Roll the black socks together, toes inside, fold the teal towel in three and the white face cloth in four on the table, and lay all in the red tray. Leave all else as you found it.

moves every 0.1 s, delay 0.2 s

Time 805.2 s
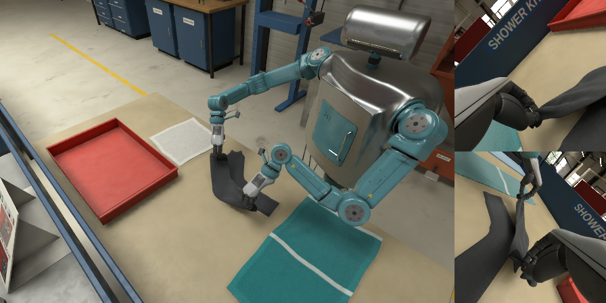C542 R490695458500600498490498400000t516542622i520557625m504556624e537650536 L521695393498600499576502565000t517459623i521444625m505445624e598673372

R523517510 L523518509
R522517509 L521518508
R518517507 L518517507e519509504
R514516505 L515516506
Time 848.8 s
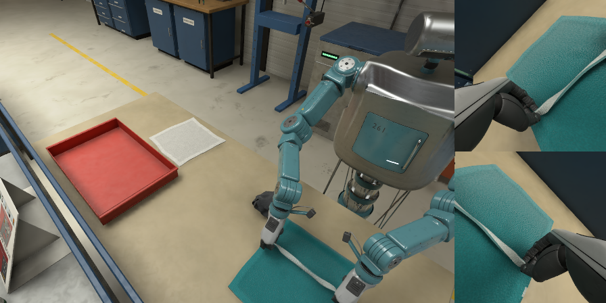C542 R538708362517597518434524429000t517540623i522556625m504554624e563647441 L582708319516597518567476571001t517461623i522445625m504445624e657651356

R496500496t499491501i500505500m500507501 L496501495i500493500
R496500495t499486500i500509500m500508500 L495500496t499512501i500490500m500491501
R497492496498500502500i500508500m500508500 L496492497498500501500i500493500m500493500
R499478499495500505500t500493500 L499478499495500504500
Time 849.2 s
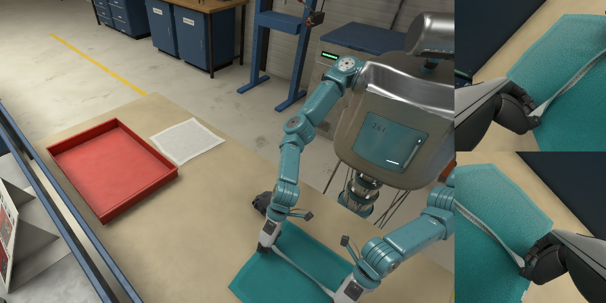C542 R535709359517597518434524429015t515532624i521562625m504563625e564645437 L580709316516597518567476571017t515468624i521437625m504437625e654647357

R504471505493500507500t500499500i500502500m500502500e479506529 L505471504493500507500
R513473514493500507500t500500501i500501500m500501500 L514473513492500508500
R522479522493500507500t500501500 L522478521492500507500
R530484531492500507500 L530484529493500507500
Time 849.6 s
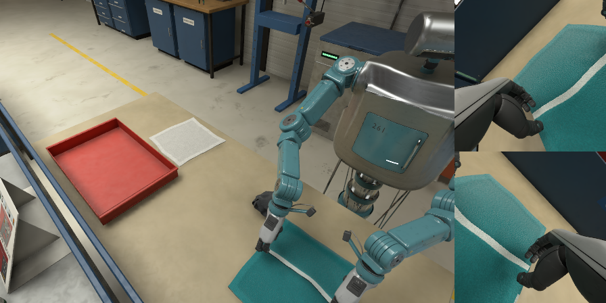C542 R535701359510599511432515428032t515523624i521570625m504570625e560646443 L580701316511599512568484572031t515476624i521430625m504430625e659651355

R536486536492500507500i500499500m500499500 L536487534493500507500t501499500i500501500m500501500e549527500
R538488538493500507500i500499500 L539488537492500507500e548523502
R532490532494500505500 L532490532494500506500e538516505
R518495518497500502500 L517495517
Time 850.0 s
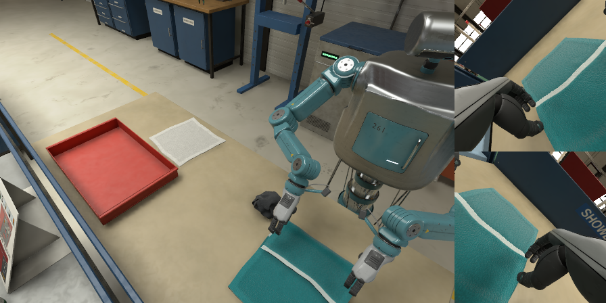C542 R546694371499600499431499427031t515524624i521570625m504570625e554653462 L591693327499600499569501573031t515476624i521430625m504430625e679664354

R505499505 L505500505
L500502500500500499500
hold
hold
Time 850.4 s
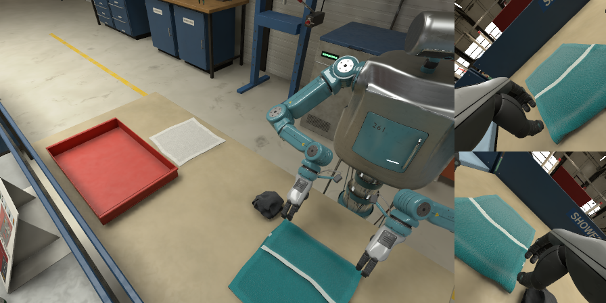C542 R555691379494600493432491428030t515524624i521569625m504569625e553656470 L600691335494600494568509573030t515476624i521431625m504431625e689668355

hold
hold
R500500499
R500500499
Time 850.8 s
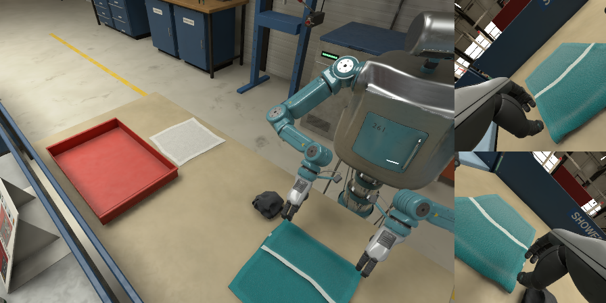C542 R555691379494600494432492428030t515524624i521569625m504569625e553656470 L600691335494600493568509572030t515476624i521431625m504431625e689668355

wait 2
R501517502499499501500 L502517503499499501500
R501534505498498502500 L503534507499498502500
R501541507498497502500 L504541508499497501500
R501538506e505510512 L503538507498498501500
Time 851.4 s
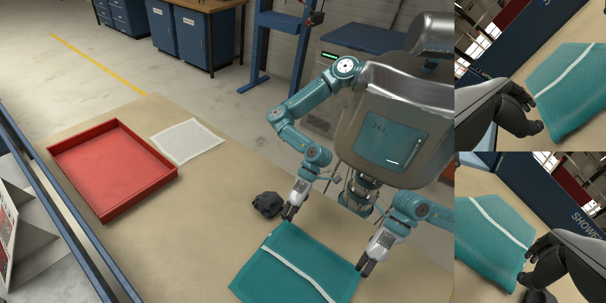C542 R555693379494600493432491427030t515524624i521569625m504569625e554657471 L600693336494600493568510573030t515476624i521431625m504431625e690669356

R501530504499499501500 L502529505
R500519502t500502500i500498500m500498500 L501519502499499501500t500497500i500502500m500502500
R500509500499500501500m500499500 L500509500m500501500
R499505499499500501500t501507499i500496499m500498500 L499504500499500501500t500490498i500506499m500503500
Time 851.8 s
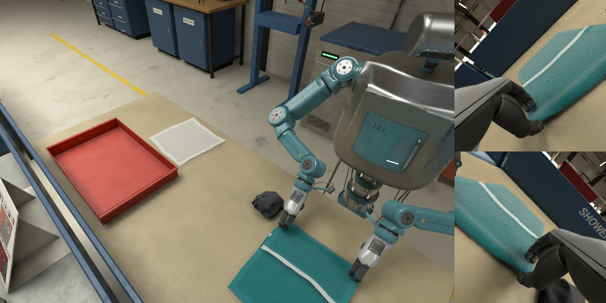C542 R555709381492599491435488425030t515524624i521569625m504569625e556662475 L601709338492599491566512574030t515476624i521431625m504431625e694674362

R498505499499500501500t501514497i500491498m500496499 L499504498499500501500t501484496i500510498m501505499
R498505499499500501500t502518495i499489497m500495498 L499504498499500501500t501483495i500511497m501506498
R499504499498500502500t501514496i499490498m500495499 L499503499498500501500t501486496i500510497m500506498
R499503499t501510497 L500503499498500501500m500504499
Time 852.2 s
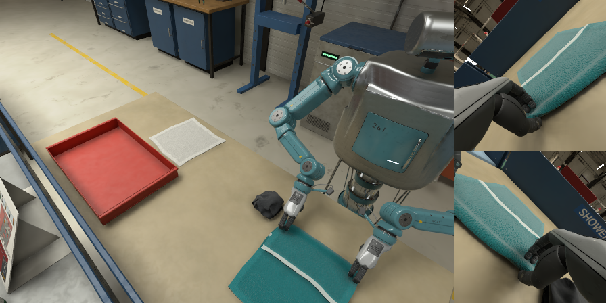C542 R555711381490599489435485425021t515530623i521565625m504566624e557662476 L601711338490599489565515575018t516468623i521436625m504434625e694675363

R499502500499500501500i500493498m500497500 L500503499499500501500i499507498m500503500
R498503499499500501500t502506499i500493498m500496500 L500503498499500501500t500494498m500503500
R498503499499500501500i500493498 L499503498498500501500i499507498m500503500
R499503499499500501500t502507498i500493498m500496499 L499503498498500501500t500493498i500507498m500503500
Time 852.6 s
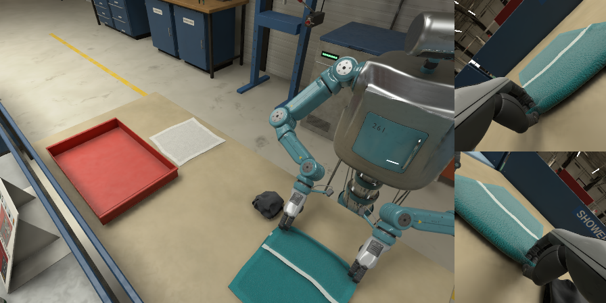C542 R554711380488598486436482426006t515541621i520560624m504562624e558663477 L600711338488598486565518574005t517459621i521441623m504438623e695675364

R499502500t502508498i500492498m500496499 L500502498
R499501500 L501500499t501492497i500508498m500503499
R499500500500501500500 L500499499m500504499
R500498501t501509497i499491497m500495499 L501499500t500491497
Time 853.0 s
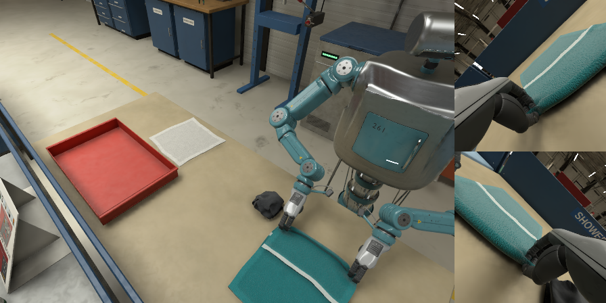C542 R554711380487598484436479426004t515541621i521559624m504561624e558663477 L599711337486598484564522573004t516459621i521441624m504440624e696676364

R507495508 L508495508i499509497
R514493517501500500500t501510497i499490497 L515492516m500503499e514501501
R521493525m500495498 L522493525501500499500t500490497e519502503
R526496530502500499500 L526496530m500503499e522504508
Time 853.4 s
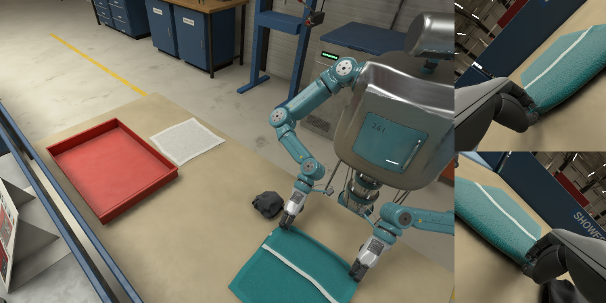C542 R555710381486598484436479426004t515541622i521559625m504560625e558664478 L601710338486598484564521574003t516459622i521441624m504441624e697676364

R529498533502500498500t502511496i500489496m500494498 L528498533502500499500i500510497e523505511
R530499534502500498500 L529499533502500498500t501490496m500504499e523504511
R530499534502500498500 L530499533502500498500t501489496e522504512
R529499533502500498500 L529499534502500498500e522504513
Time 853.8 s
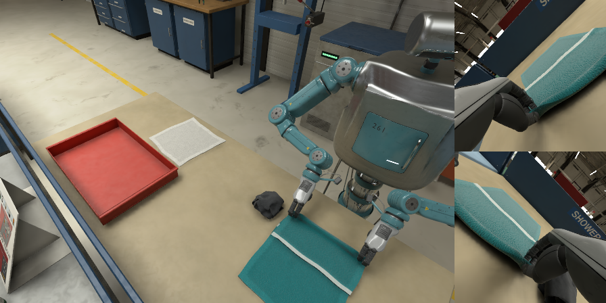C542 R565708393487598486436481426003t515541622i521558625m504559625e559665487 L611707351487598486565519574002t516459622i521441625m504442624e706677367

R529499533502500498500 L529499534502500498500i499511496m501504498e521503514
R527499532502500499500 L527499531502500498500e519501513
R517499520t502512496 L517499519
R506500507 L506500506t501488495
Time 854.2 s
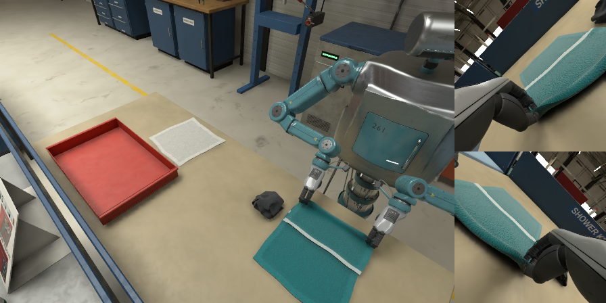C542 R578707408490599488435485426003t515541622i521558625m504559625e561666496 L624707365489599488565516574002t516459622i521442625m504443624e716679373

Ri499489496
hold
R500500499501500500500m500494498
R498497497501500499500i499488496 L498497498m500504499
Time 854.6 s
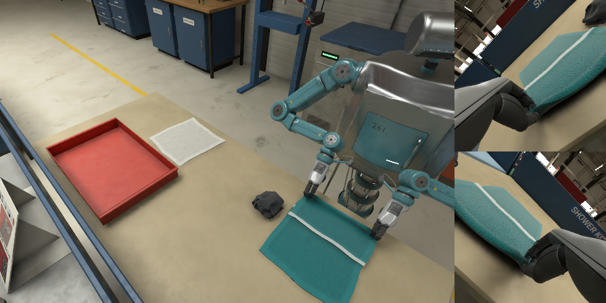C542 R583707413491599489435485425003t515541623i521558625m504559625e562667498 L629707370491599489565514575002t516459622i521442625m505443624e719679375

R489483487502500498500 L489483488502500498500
R479468477504500497500t502513495e483488473 L479468477504500496500
R475461471505500495500 L475461472505500495500
R474460470505500495500 L474462471506500495500
